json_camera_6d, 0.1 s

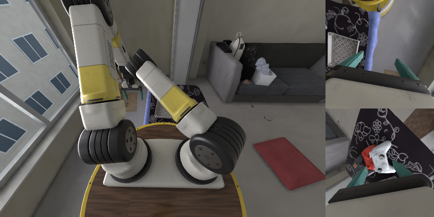R 212 68 888, 28 22 94, -46 88 -7, 88. L -222 -80 850, 0 67 74, -100 -1 1, 110. Camera 840, 0 -67 -75
{"right": {"position": [0.212, 0.068, 0.888], "rotation": [0.843, 0.413, -0.345, -0.461, 0.885, -0.067], "gripper": 0.088}, "left": {"position": [-0.222, -0.080, 0.850], "rotation": [-0.017, 0.744, -0.668, -1.000, -0.013, 0.012], "gripper": 0.110}}

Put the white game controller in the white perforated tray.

{"right": {"position": [0.208, 0.071, 0.894], "rotation": [0.857, 0.389, -0.339, -0.433, 0.899, -0.062], "gripper": 0.088}, "left": {"position": [-0.222, -0.080, 0.850], "rotation": [-0.017, 0.744, -0.667, -1.000, -0.014, 0.010], "gripper": 0.110}}
